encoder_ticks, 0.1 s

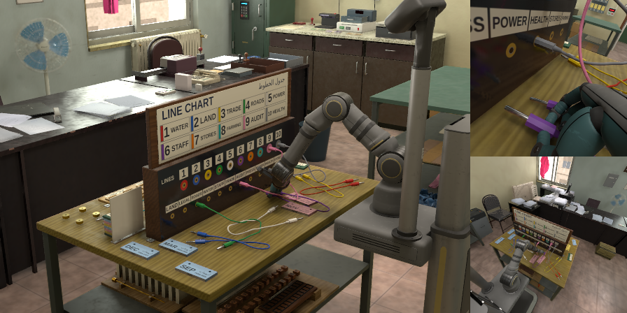R joints -7 44 6 106 93 -44 1, 557 -14 10, 50 4 -86, 8 -100 0, 3, tips 14 27 90, 16 48 91, 5 37 57. Torso joints 552. Base. Camera -739 1845 942, 59 -74 -32, -79 -62 -1
1964,2552,2111,3250,3108,1550,2058,3,14,27,90,16,48,91,5,37,57,552,0,0,2048

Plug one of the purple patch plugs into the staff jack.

1974,2481,2127,3284,3149,1539,2007,0,16,39,84,18,36,83,5,37,54,552,0,0,2048
